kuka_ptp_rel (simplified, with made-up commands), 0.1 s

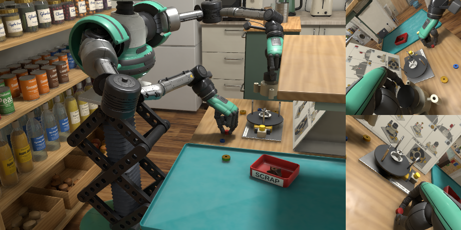R joints 75 51 -87 126 33 -78 80, 453 -105 15, 1 -1 -100, 100 1 1, 3, tips 15 33 124, 16 58 125, 7 44 70, -10 40 62, -21 39 56. L joints 105 47 -97 82 121 -62 -46, 566 146 150, 0 0 -100, -27 96 0, 27, tips 15 -18 124, 16 -74 125, 6 -45 63, -10 -43 56, -22 -42 51. Torso joints 241. Base. Camera 685 -1207 558, -33 86 -39, 94 34 -5

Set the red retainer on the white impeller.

R: PTP_REL {A1 0.28, A2 0.07, A3 0.29, A4 0.20, A5 0.48, A6 -0.28, A7 -0.18}
R: GRIP(0.0)
R: SET_ring({ring_x 0.0, ring_y 0.0, ring_z -0.9})
R: SET_little({little_x -0.2, little_y -0.1, little_z -1.0})
L: GRIP(12.4)
